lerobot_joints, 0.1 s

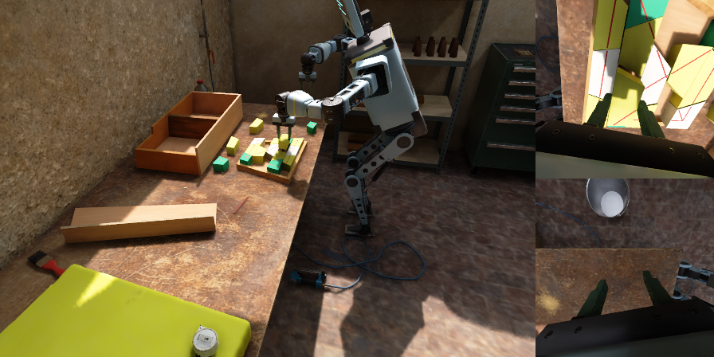R joints 114 56 -96 117 -97 82 138, 450 -262 131, 0 0 -100, -98 -21 0, 61. L joints 100 69 -81 107 81 -84 127, 467 382 117, 0 0 -100, 100 -4 0, 45. Torso joints 391. Base. Camera 103 2030 1007, 22 -80 -56, -97 -25 -3
{"right_j1.pos": 114.0, "right_j2.pos": 56.4, "right_j3.pos": -96.4, "right_j4.pos": 116.5, "right_j5.pos": -96.5, "right_j6.pos": 82.2, "right_j7.pos": 138.5, "right_grip.pos": 56, "left_j1.pos": 100.0, "left_j2.pos": 68.5, "left_j3.pos": -81.1, "left_j4.pos": 107.4, "left_j5.pos": 81.4, "left_j6.pos": -84.2, "left_j7.pos": 126.6, "left_grip.pos": 41, "t1.pos": 390.9, "forward.pos": 0.0, "left.pos": 0.0, "turn_left.pos": 0.0}

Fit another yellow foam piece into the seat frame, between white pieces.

{"right_j1.pos": 114.0, "right_j2.pos": 56.4, "right_j3.pos": -96.4, "right_j4.pos": 116.5, "right_j5.pos": -96.5, "right_j6.pos": 82.2, "right_j7.pos": 138.5, "right_grip.pos": 56, "left_j1.pos": 98.9, "left_j2.pos": 68.2, "left_j3.pos": -81.4, "left_j4.pos": 107.0, "left_j5.pos": 80.7, "left_j6.pos": -83.0, "left_j7.pos": 126.5, "left_grip.pos": 40, "t1.pos": 390.9, "forward.pos": 0.1, "left.pos": -0.1, "turn_left.pos": 0.0}
